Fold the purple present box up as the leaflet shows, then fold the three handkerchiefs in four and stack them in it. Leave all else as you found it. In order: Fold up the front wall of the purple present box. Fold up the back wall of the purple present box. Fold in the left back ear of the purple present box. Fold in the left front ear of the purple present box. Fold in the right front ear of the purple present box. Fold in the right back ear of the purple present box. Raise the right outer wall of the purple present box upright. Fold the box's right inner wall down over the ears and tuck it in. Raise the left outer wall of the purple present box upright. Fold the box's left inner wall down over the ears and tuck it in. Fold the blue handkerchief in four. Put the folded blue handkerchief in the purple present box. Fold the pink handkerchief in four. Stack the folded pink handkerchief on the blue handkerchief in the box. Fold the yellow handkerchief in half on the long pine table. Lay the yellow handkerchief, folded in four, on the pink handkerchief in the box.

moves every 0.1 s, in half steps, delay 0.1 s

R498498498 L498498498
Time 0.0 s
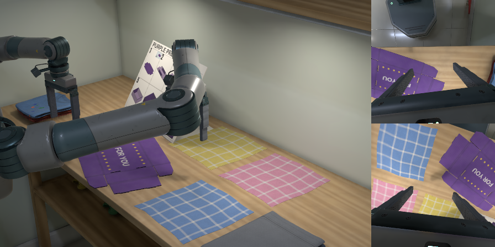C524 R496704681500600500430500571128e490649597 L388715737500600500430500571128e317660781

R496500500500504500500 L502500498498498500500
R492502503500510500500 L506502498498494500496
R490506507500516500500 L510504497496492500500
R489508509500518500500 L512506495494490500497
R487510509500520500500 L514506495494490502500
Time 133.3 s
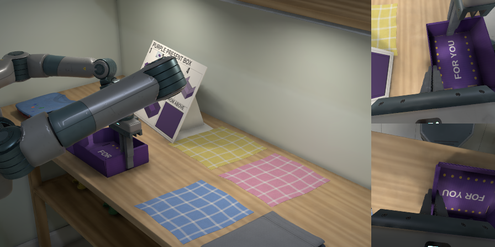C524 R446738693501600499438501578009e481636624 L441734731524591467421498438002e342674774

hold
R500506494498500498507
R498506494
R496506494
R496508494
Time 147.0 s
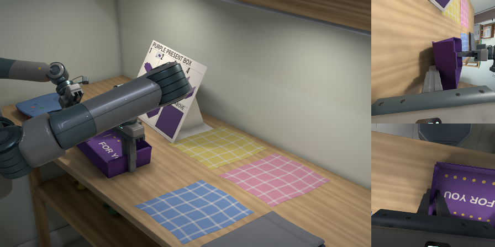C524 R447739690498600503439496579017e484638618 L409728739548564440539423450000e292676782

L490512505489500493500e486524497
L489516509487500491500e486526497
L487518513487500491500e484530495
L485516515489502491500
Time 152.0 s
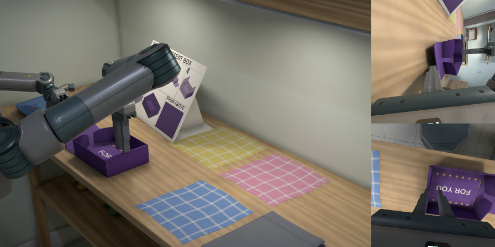C524 R442724696501600498439502579029e477628625 L393736759553550432531413461000e277686779

R500516496
R500518496
R500520496
hold
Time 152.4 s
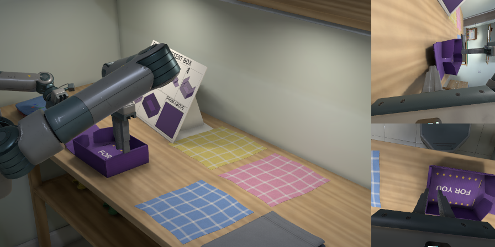C524 R442724696502600498439503579029e477628625 L393736759553550432531414460000e277686779

hold
hold
hold
hold
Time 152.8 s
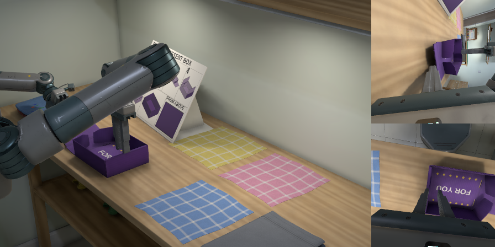C524 R442724696502600498439503579029e477628626 L393736759553550432531413460000e278687779

R498500498502500502504
R496484500504502504514
R491478511508502499500e496486496
R481476521514502495521e488478505
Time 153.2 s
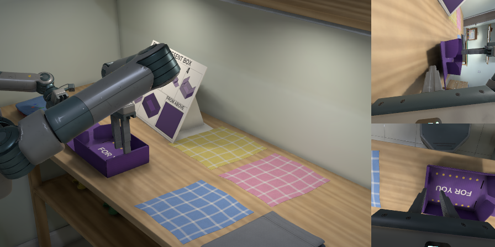C524 R442724696502600498439503579043e477628626 L393736759553550432531413461000e278687779

R463482543519500489500e474470530
R446488566523500484526
R432494589529500482500
R421496602531502480529
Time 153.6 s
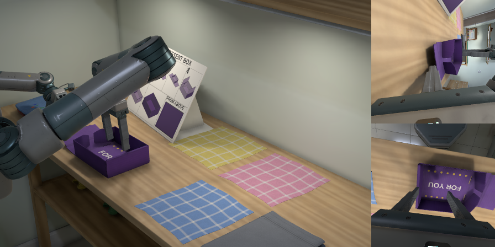C524 R436721704507599508439498579090e474624629 L393736759553550432531414460000e277686779

R409502606531502478500e419476612
R405508605529502478509e406480621
R420518588527502480500
R444528564523502482500
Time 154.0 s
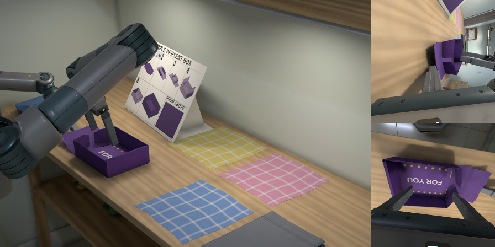C524 R423722721519595523440493579128e462620645 L393736759553550432531414460000e277686779

R475546540519502487500
R496558524513502489500
R505562514
R506556506
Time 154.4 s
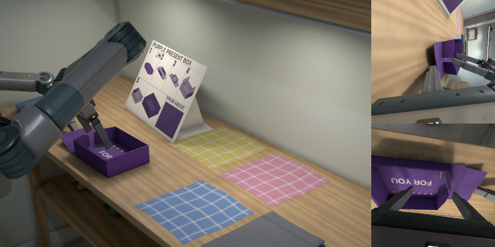C524 R418729728527591532440490579128e453622657 L393736759553550432531414460000e277686779

R504538502
hold
hold
hold
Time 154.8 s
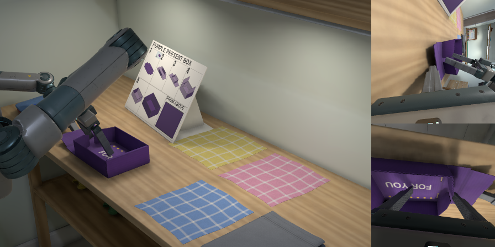C524 R419735729528590533440490579128e454627660 L393736759553550432531414460000e277686779

hold
R500502498504500502500
R500504496504500504500
R500508496506500504500
R502508496
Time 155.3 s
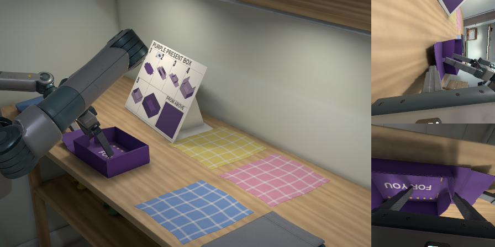C524 R419736729527590534440488579128e454627660 L393736759553550432531413461000e277686779

R502506494504500504500
R503502492506500506494e515504487
R507500487509500507500e523506478
R507498487511500507492
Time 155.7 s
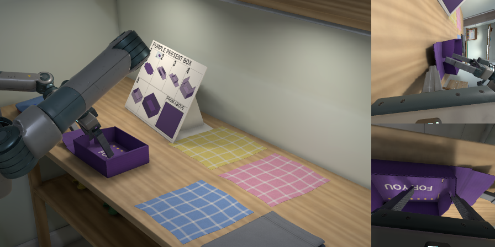C524 R419736728526590536440485579121e456628659 L393736759553550432531413460000e277686779

R511500485511500509500
R509500485511500509492
R511500485511500509500
R507500487511500509500
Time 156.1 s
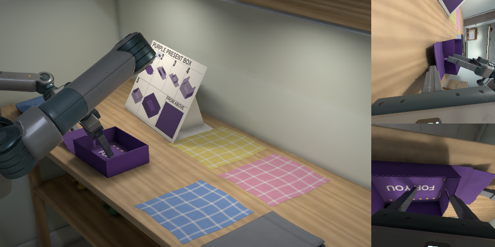C524 R421736726522589541441479578104e460629655 L393736759553550432531413460000e277687779

R505500490509500507495
hold
hold
hold
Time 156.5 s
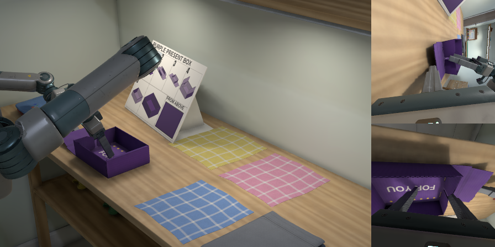C524 R421735725519588544442474577099e464630651 L393736759553550432531414460000e277687779

hold
L504490494
L509482489
L515476483500502500500
L520474477
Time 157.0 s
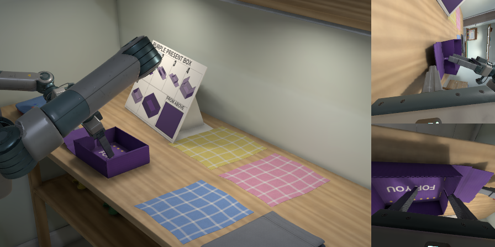C524 R421735725519588544442474577099e464630651 L394735758553550432531414461000e278686779

L524474468
L530476462e522486507
L535482454e526490506
L539488447
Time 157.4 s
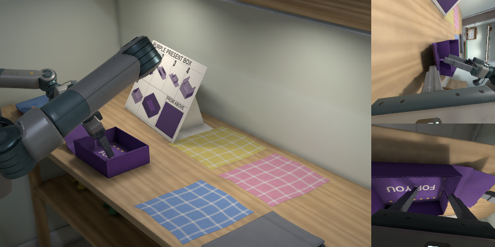C524 R421735725519588544442474577099e464630650 L398731754553550431531413460000e280685779

L539496447
L537500447502500502500
L533504454506500504500
R500504500 L529506458508500505500
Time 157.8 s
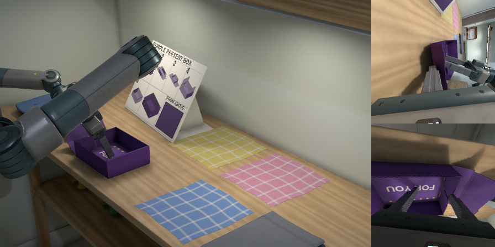C524 R421735725520588544442475577100e464630651 L403731746553551432531414460000e284684780

L526502464511500507500
L520498473511500507500
L515494481
L507496487504500504500
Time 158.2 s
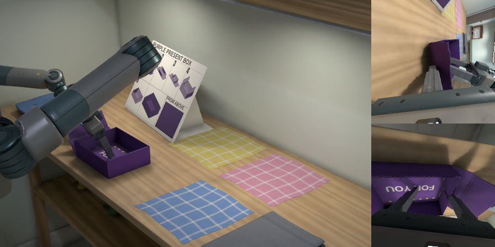C524 R422735725520588544442475577100e464630651 L407731741551556435534417455000e288682781

hold
hold
hold
R500504500504500504500
R502504500508502505497
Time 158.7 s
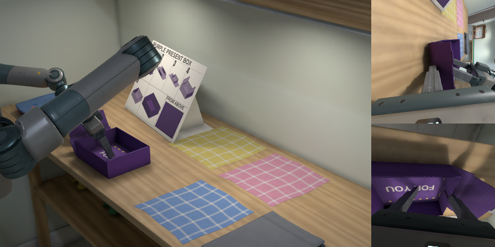C524 R422735725520588544442475577100e464630651 L408730741550558435535418454000e289681781

R502504498513502509500
R502502498519502515500
R502500498521500517500 L500500498
R504498496523500518500
